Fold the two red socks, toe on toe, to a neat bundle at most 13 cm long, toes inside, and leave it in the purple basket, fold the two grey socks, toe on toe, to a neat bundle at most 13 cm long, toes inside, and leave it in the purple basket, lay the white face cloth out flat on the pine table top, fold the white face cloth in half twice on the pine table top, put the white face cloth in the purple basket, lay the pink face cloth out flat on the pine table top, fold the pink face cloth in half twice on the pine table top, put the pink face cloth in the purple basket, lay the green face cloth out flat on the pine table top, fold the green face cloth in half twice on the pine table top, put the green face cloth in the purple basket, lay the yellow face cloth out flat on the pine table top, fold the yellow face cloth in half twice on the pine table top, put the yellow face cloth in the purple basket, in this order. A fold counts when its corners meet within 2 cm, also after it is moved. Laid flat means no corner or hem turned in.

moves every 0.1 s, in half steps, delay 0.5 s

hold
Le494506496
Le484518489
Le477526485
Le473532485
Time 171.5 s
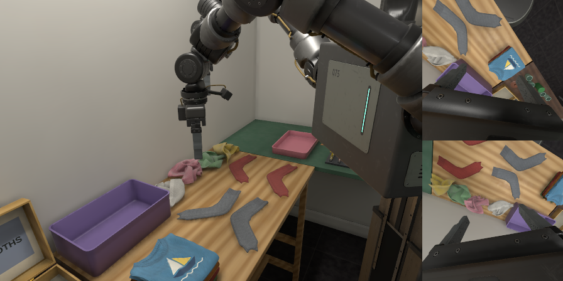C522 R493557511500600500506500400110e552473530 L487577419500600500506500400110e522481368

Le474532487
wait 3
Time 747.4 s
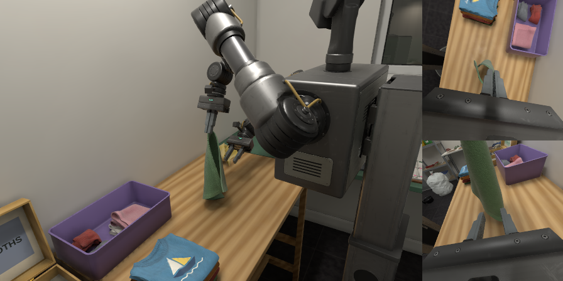C522 R514634513449542425417501556035e601565577 L493589482477590464417500555003e502495452

hold
hold
hold
hold
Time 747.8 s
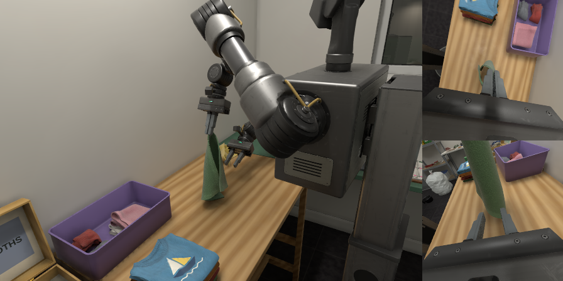C522 R514638513449542425417501556035e600568576 L493590482477590464417500555003e501496452

hold
hold
hold
hold
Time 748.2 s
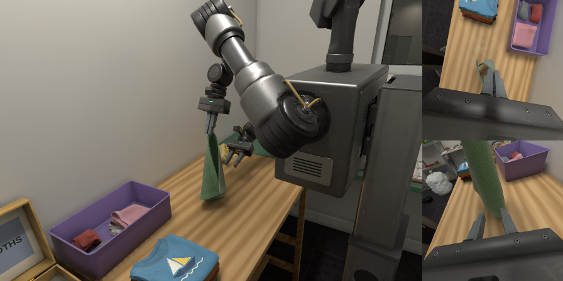C522 R514638513449542425417501556035e600568576 L493590482477590464417500555003e501496452

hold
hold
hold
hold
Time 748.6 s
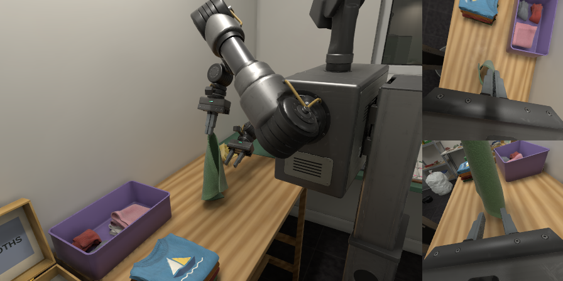C522 R514638513449542425417501556035e600568576 L493590482477590464417500555003e501496452

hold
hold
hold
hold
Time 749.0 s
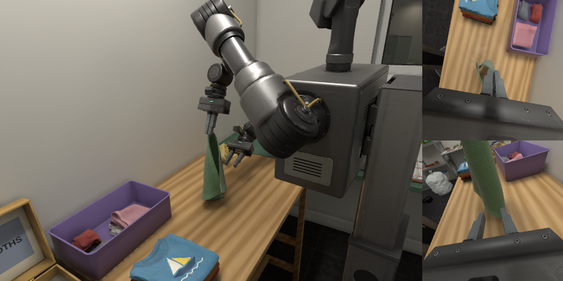C522 R514638513449542425417501556035e600568576 L493590482477590464417500555003e501496452

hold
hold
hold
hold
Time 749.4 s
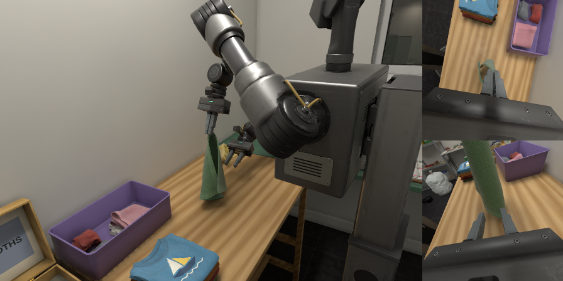C522 R514638513449542425417501556035e600568576 L493590482477590464417500555003e501496452

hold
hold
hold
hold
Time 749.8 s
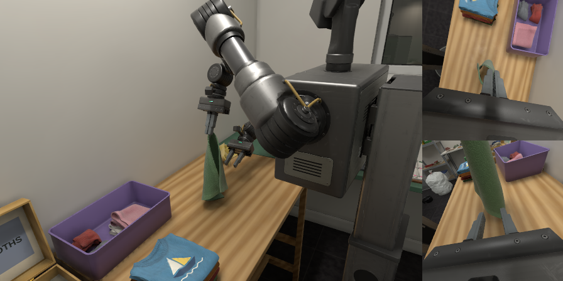C522 R514638513449542425417501556035e600568576 L493590482477590464417500555003e501496452

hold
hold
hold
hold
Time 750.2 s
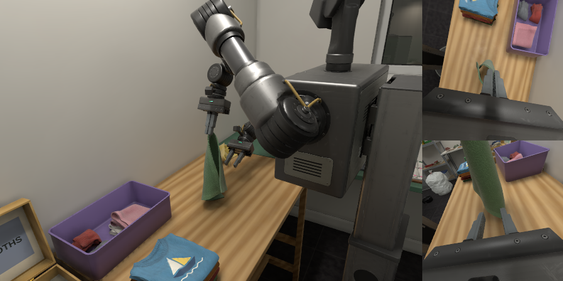C522 R514638513449542425417501556035e600568576 L493590482477590464417500555003e501496452

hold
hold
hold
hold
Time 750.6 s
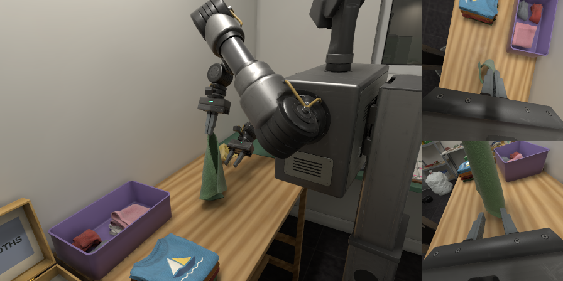C522 R514638513449542425417501556035e600568576 L493590482477590464417500555003e501496452

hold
R498500502500496500500 L502496500502514498500
R498500504500494500500 L502490502502528498500
R496498508500492500500 L504484502502536498500
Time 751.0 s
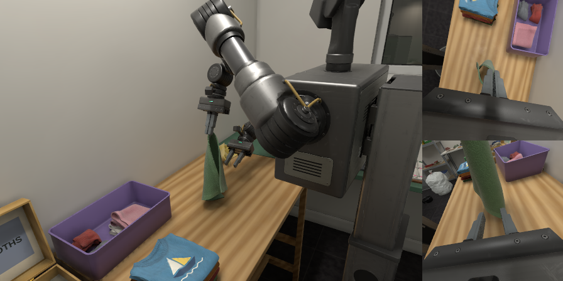C522 R514638513449542425417501556035e600568576 L493590482477590464417500555003e501496452

R496498510500492502500 L506482500502536498500
R496500512500492502500 L508480500502536496500
R494502512498492500500 L506480502502536496500
R494500510498492500500 L506480502502536498500
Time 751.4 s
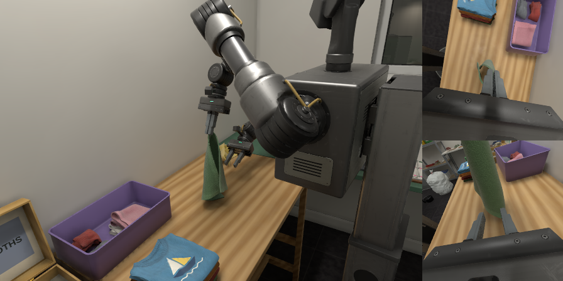C522 R514638514450542424416501555035e600568576 L493590483475591466420500560003e501495452

R492498510500492500500 L508482502502536498500
R494500510500492500500 L508484500502536498500e509474478
R494500510500492500500 L510486500502536496500e507476478
R494500508498494500500 L508490502500538498500
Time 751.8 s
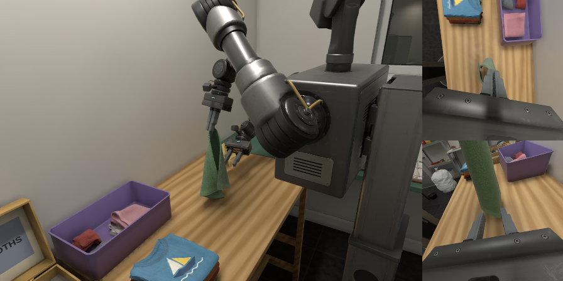C522 R513638516454541421414500550035e598567576 L494586483469592474437501578003e502490448

R492500506498494502500 L506494502500540498500
R492500504498494502500 L504496502500540500500
R492500504500494500500 L506498502500540500500
R492500502500496500500 L508498500500540500500
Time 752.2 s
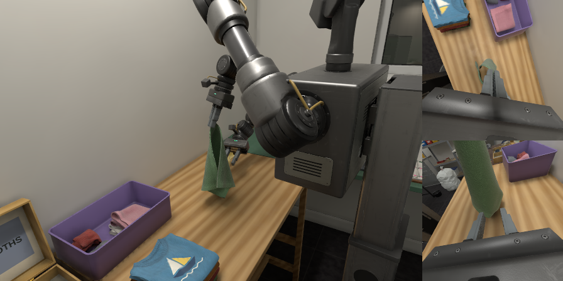C522 R512638518459541419411500545035e594567575 L496583483465592484458500591003e503485444

R492500502500496500500 L508498500500542500500
R492500502498496500500 L508498500500542500500
R492498504498494500500 L508498502500542500500e495486478
R492500504498494502500 L508498502500542498500
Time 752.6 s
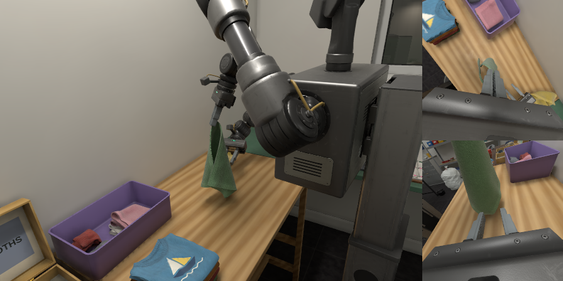C522 R510638519462540416409500541035e591568574 L497582484463593493484501599003e504482440

R492500504500494502500 L508498500500542498500
R492500502500496500500 L508498500502540500500
R492500502500496500500 L508498500502540500500
R494500502498496500500 L510498500500542500500
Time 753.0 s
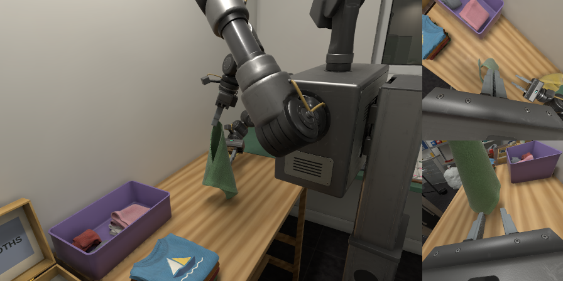C522 R509638520465539415408501539035e589568573 L499581484462593504512501599003e502480437

R494500502498494500500 L510498500500542500500
R492500502 L508498502500540500500e481496479
R494500502500494502500 L508500502500540500500e479498477
R494500500 L506500500500540500500e475500477
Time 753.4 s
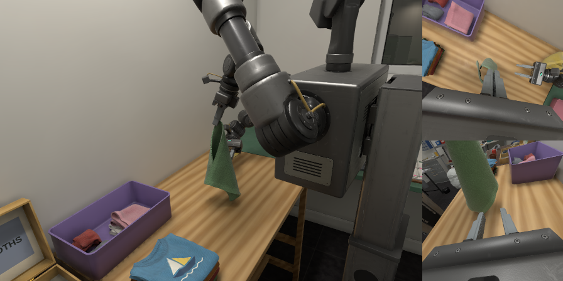C522 R507638520468539414406500535035e586568572 L500581484465593515539500592003e500478432

R494498500500496500500 L506500500502542500500
R494498500 L506498500502540500500
R494500498500498500500 L506500500502540500500
R494500498500496500500 L506500500502540500500
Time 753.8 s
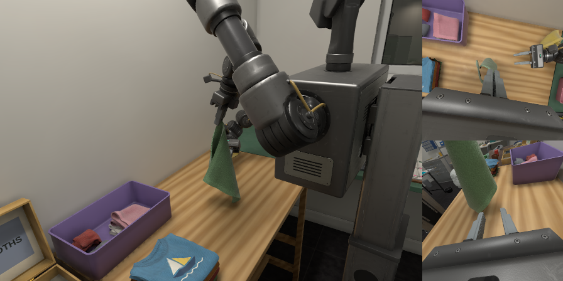C522 R506638521470538412405501532035e583569571 L502581485471593523563500578003e496477428

R494500498 L506500502502540500500
R492500498500498500500 L506500500502540500500e469510475
R494500498500498500500 L506502498502540500500
R494500498500496500500 L508500500504540500500
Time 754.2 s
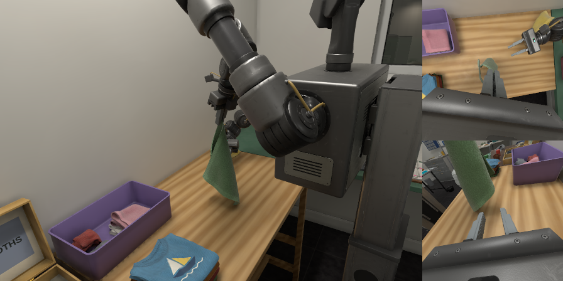C522 R504638521472538412405500530035e581569570 L503581485478592531582500557003e491478424

R494500498 L508500500504540500500
R494500496500496500500 L506502500502540500500
R494500496 L506502498502540500500
R494500496500498500500 L506502500502540500500
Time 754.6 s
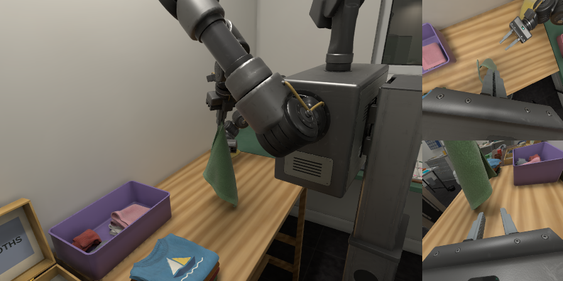C522 R503638520474537411404500528035e579569569 L504581485488592537594499533003e484480419

R494500494500498500500 L506502500502540500500
R494500492 L504506500502534500500e478516487
R494500490 L504510500500528500500
R494500490 L504514500500526500500
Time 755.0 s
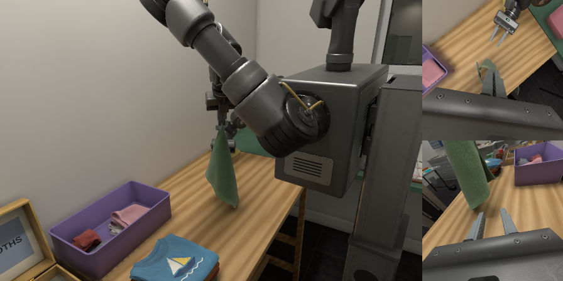C522 R502638520476537410403500526035e576569568 L506581485498591541600499506003e477484415

R494498490 L504516500500524500500
R494498490 L502516500500516500500
R494500490 L500516498
R496500490 L500516498
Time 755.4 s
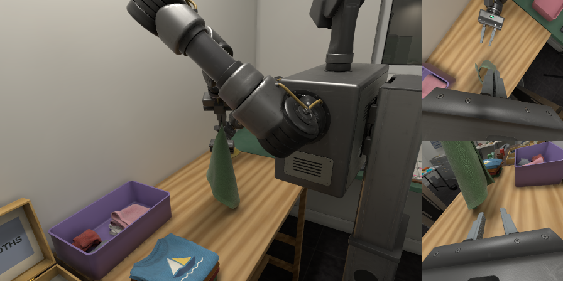C522 R501638518477537410403500525035e575570567 L506582485508591541598500481003e471488411

R496500492 L502516500
R496498492 L502514500
R498500494 L500512500
hold
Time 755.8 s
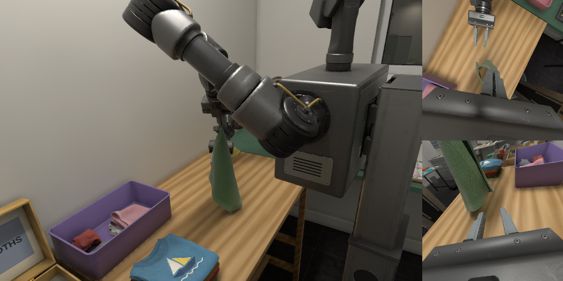C522 R500638516477537410403500524035e574570566 L507585485514591540595500468003e468492411

R500500498
hold
hold
hold
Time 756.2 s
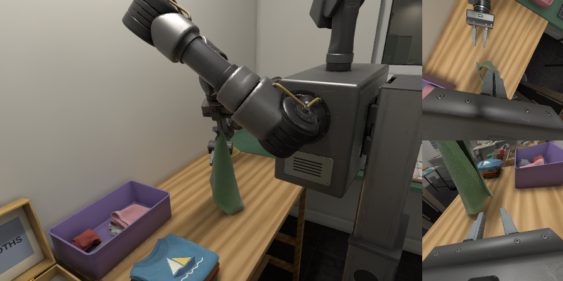C522 R499638515477537410403500525035e573570566 L507588485514591540595500468003e467494413

hold
hold
hold
hold
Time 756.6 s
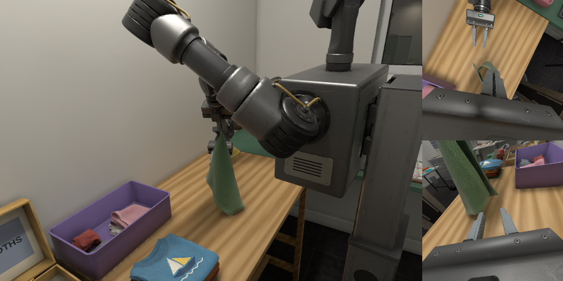C522 R499638515477537410403500525035e573570566 L507589485514591540595500468003e466494413

hold
hold
hold
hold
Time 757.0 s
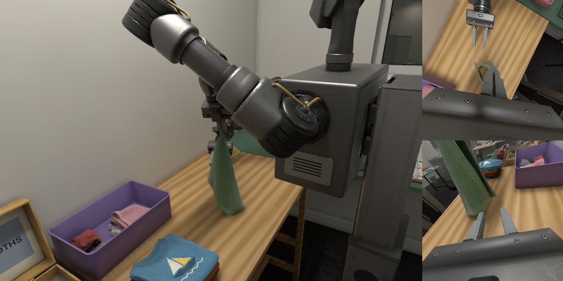C522 R499638515477537410403500525035e573570566 L507589485514591540595500468003e466494413

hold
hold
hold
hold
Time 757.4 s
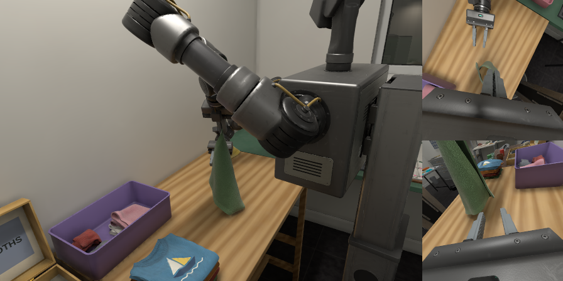C522 R499638515477537410403500525035e573570566 L507589485514591540595500468003e466494413

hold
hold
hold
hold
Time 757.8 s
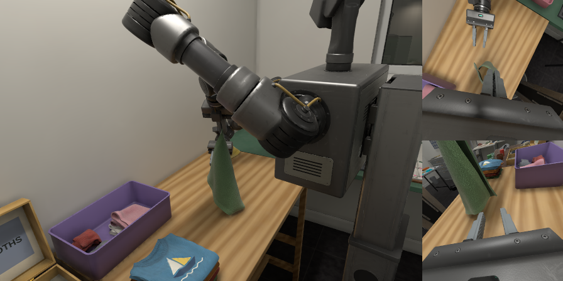C522 R499638515477537410403500525035e573570566 L507589485514591540595500468003e466494413

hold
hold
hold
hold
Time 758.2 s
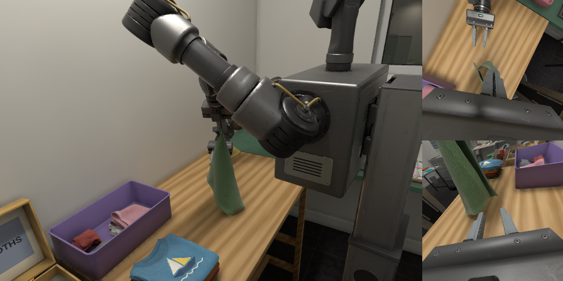C522 R499638515477537410403500525035e573570566 L507589485514591540595500468003e466494413

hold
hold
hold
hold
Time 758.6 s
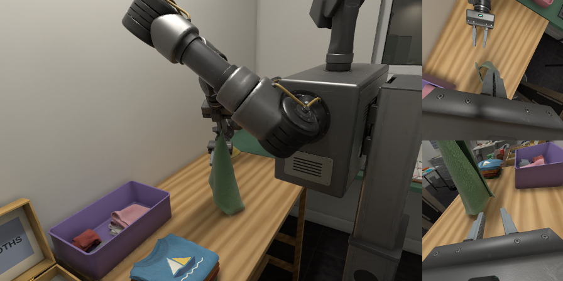C522 R499638515477537410403500525035e573570566 L507589485514591540595500468003e466494413

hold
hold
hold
R494500490500490504500
R487500480502480508497
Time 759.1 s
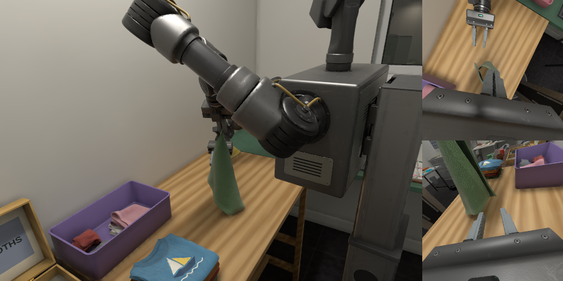C522 R499638515477537410403500525035e573570566 L507589485514591540595500468003e466494413

R479502467502474512500
R473504461504474512500
R472504457504474512500
R472502457502474512500
R473504461502474512500
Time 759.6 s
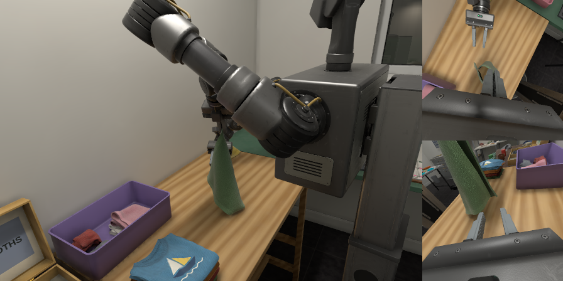C522 R498638513480537409402499521035e572570565 L507589485514591540595500468003e466494413

R477506461502476510497
R485508465502484506500
R493510468
R501512470
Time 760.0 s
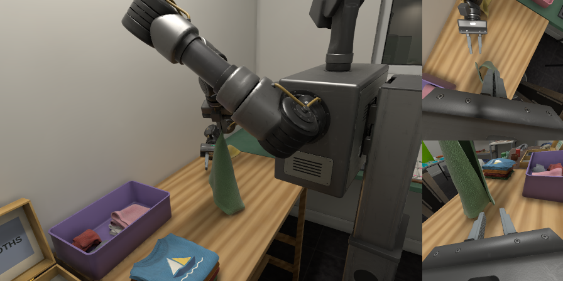C522 R493639506494538408401490503032e560571557 L507589485514591540595500468003e466494413

R503514470 L502500500
R503512472
R503510476500502500497
hold
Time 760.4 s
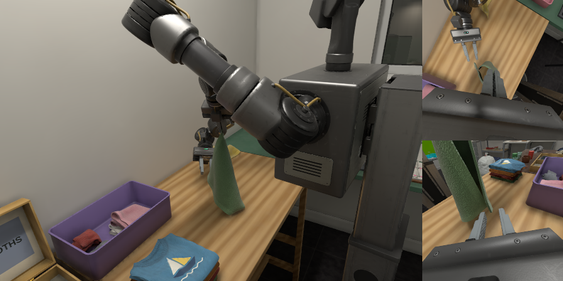C522 R489640499504538408402485489029e550573547 L507589485514591540595500468003e466494413

hold
hold
hold
R500500500
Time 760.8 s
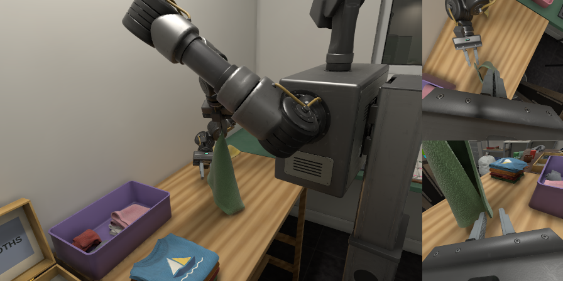C522 R489642493504538408402485489029e549575545 L507589485514591540595500468003e466494413

hold
hold
R500500500500500500496
hold
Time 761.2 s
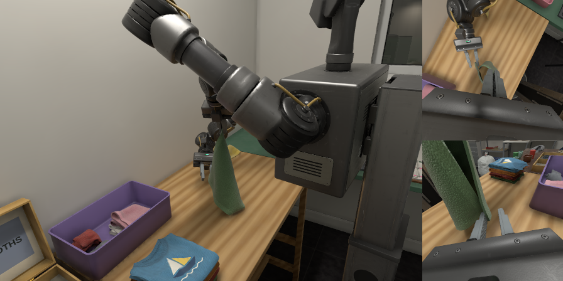C522 R490643492504538408402485490026e549575545 L507589485514591540595500468003e466494413

R500500500500500500496
hold
R502500498500500500496
hold
R500500500500500500496
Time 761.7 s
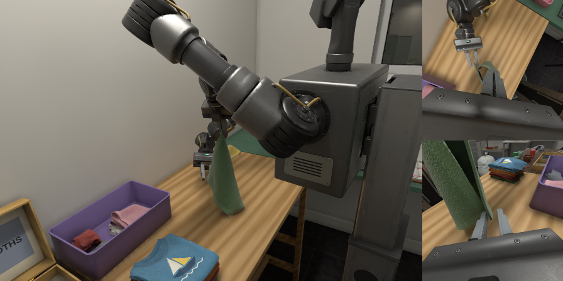C522 R490643492504538408402485490022e549575545 L507589485514591540595500468003e466494413

hold
R500500500500500500497
hold
R500498500500500500497
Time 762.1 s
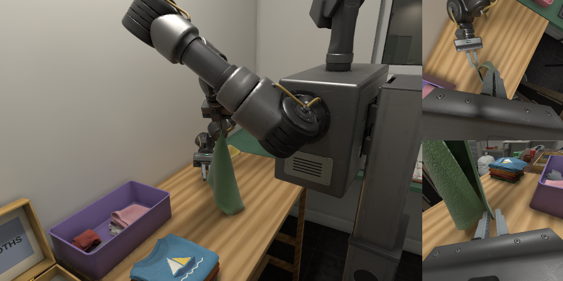C522 R490643492504538408402485490014e549575545 L507589485514591540595500468003e466494413

hold
hold
hold
hold
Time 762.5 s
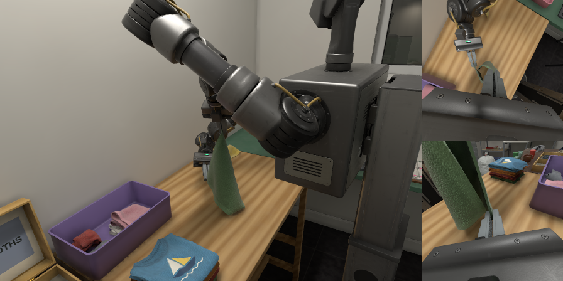C522 R490643492504538408402485490005e549575545 L507589485514591540595500468003e466494413

R502500500500500500506
hold
R500500500
hold
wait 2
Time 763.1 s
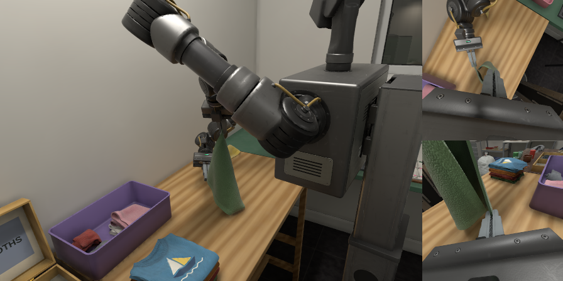C522 R490643492504538408402485490003e549575545 L507589485514591540595500468003e466494413

R506498502506502498500 L500498496498488498500
R510496504512506496500 L500498490498474496500
R516492507514508495500 L501496484496468494500
R520490507514508495500 L503494480496466494500
R522488507512508494500 L501494480496466494500
R524488509514508495500 L499494478494466494500e520476495
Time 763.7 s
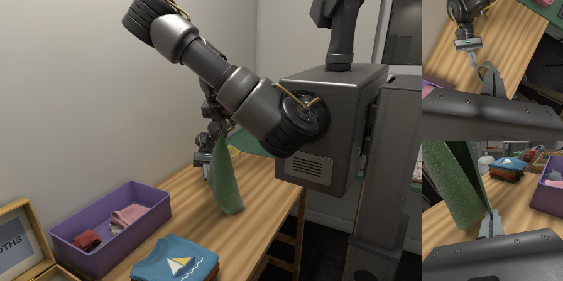C522 R490643492504538408402485490003e549575545 L507589485514591540595499469003e466494413

R528488509514508495500 L499494476494466494500
R528486511514508495500 L501494474494464494500
R528484511512508494500e525468527 L503494472496466494500
R528484509512508494500 L501494472496466494500
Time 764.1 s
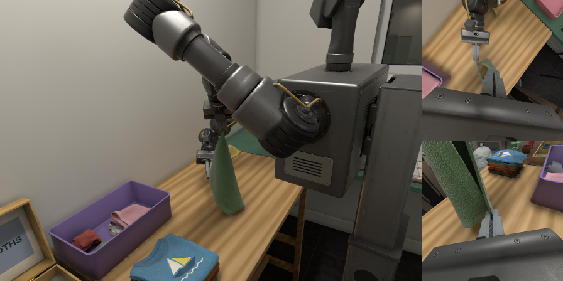C522 R493641493500547412401489494003e552568550 L507588482508591540599495490003e468492413

R528484509514508495500 L499496474496466494500
R528484509514508493500e523468521 L499496476494464494500
R526484507514508493500e523472517 L501498476494462494500
R526482507514508493500e521470517 L501500476494460494500
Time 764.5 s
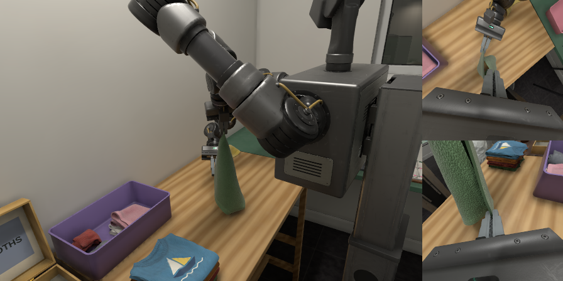C522 R498639495497555417400493499003e555559555 L507587477503592538599491514003e471488412

R528480507516508493500 L501502478494460492500
R528480507516510493500 L499502476494460492500
R528480505516510493500 L499500476494458492500e522482501
R528478505516510493500 L499500476496458492500e526480501
